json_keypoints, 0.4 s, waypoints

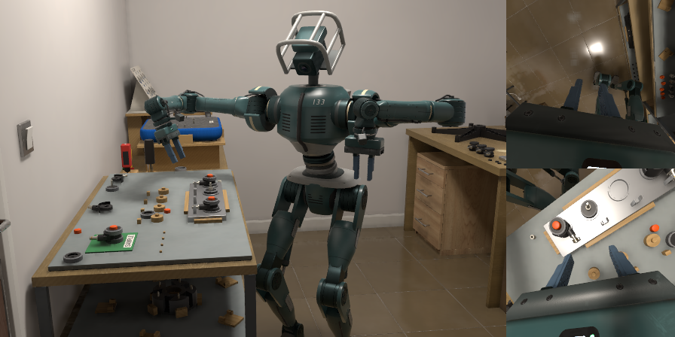R 373 -394 164, -11 37 -92, 96 27 -1, 66. L 360 310 172, -1 -1 -100, 0 -100 1, 31. Base. Camera 1883 786 585, -84 -48 -24, -49 87 -2
{"right": {"points": [386.5, -438.3, 275.1, 331.9, -405.6, 164.6, 414.9, -382.5, 164.0]}, "left": {"points": [361.9, 311.3, 291.8, 360.3, 285.0, 172.0, 360.3, 335.8, 171.7]}, "base": [0.0, 0.0, 0.000]}

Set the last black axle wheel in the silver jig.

{"right": {"points": [384.0, -530.2, 254.2, 351.9, -480.3, 141.3, 435.2, -502.1, 140.8]}, "left": {"points": [361.5, 311.4, 292.0, 359.9, 285.2, 172.2, 359.9, 335.9, 171.8]}, "base": [0.1, 0.1, 0.000]}
